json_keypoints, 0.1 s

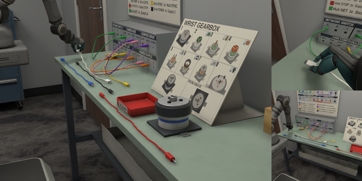R 461 126 848, 5 57 -82, 100 -4 4, 6, tips 14 25 105, 14 49 106, 5 37 54. Base. Camera 22 -1840 1224, 35 89 -30, 93 -37 -4
{"arm": {"points": [454.3, 57.3, 946.9, 447.9, 126.3, 848.0, 473.5, 125.2, 849.0], "thumb": [13.7, 25.0, 104.6], "index": [13.6, 49.3, 105.6], "middle": [5.5, 37.0, 53.6]}, "base": [0.0, 0.0, 0.000]}

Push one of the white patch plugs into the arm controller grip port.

{"arm": {"points": [457.6, 49.7, 979.1, 466.8, 117.6, 880.1, 486.3, 113.1, 880.8], "thumb": [13.8, 37.2, 101.4], "index": [15.4, 37.5, 101.3], "middle": [5.4, 37.0, 53.6]}, "base": [0.0, 0.1, 0.000]}
